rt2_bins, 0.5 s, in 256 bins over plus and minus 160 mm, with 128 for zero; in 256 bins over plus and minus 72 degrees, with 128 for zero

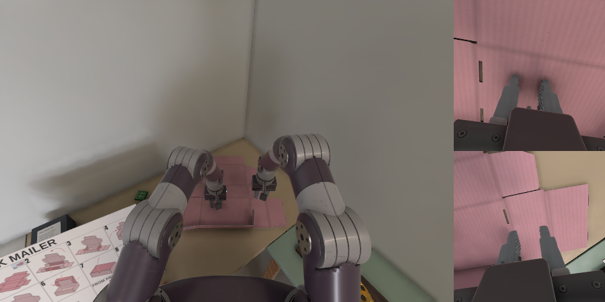R 494 -150 94, 4 -1 -100, -1 -100 1, 30. L 493 53 15, 0 0 -100, 0 -100 0, 29. Base. Camera 22 0 820, 72 0 -69, 1 -100 0

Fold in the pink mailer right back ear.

0 187 85 95 126 128 130 174 128 128 128 128 128 128 173 128 128 128
